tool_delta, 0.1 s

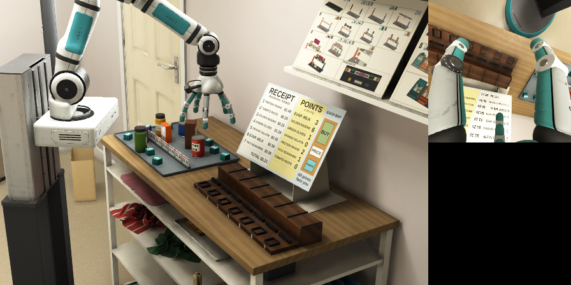R -19 691 2032, 0 100 0, 10 0 99, 158, tips 0 -90 147, 85 -28 147, 53 73 147, -53 73 147, -85 -28 147. Base. Camera 1003, 0 36 93, 100 0 0

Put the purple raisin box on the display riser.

R500500503
